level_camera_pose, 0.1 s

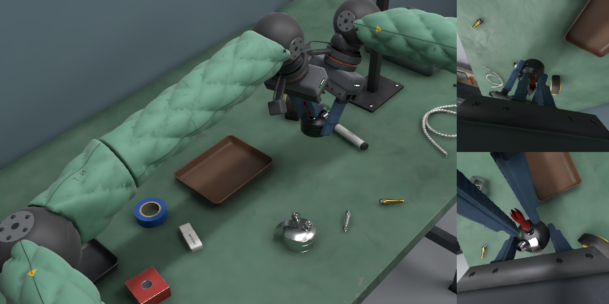R 128 763 957, -36 90 -24, -56 0 83, 59. L 111 715 939, 29 91 29, -81 7 58, 20. Camera 863, -4 66 75, 100 6 0
R532691489464590476444500583059 L528679485529591529419507558020

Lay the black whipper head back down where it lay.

R532691489464590476444500583053 L528679485529591530450488586020
